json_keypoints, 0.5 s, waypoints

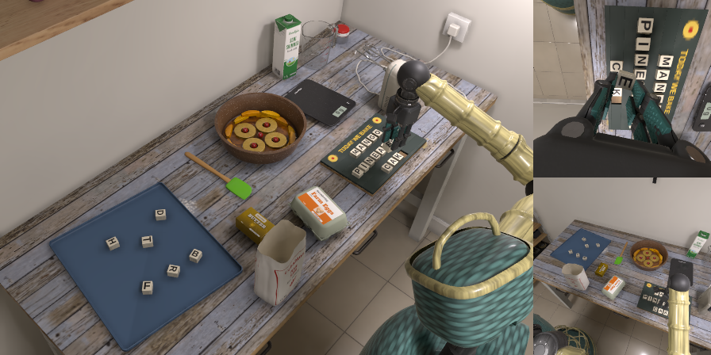R 395 -721 121, 0 2 -100, 91 -42 -1, 27. Base. Camera 147 506 1217, 33 -59 -74, -85 -52 4
{"arm": {"points": [395.6, -723.3, 240.5, 374.2, -711.7, 120.7, 416.8, -731.2, 120.4]}, "base": [0.0, 0.0, 0.000]}

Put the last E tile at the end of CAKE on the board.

{"arm": {"points": [366.1, -805.2, 202.3, 356.8, -802.0, 82.2, 376.4, -806.1, 82.3]}}
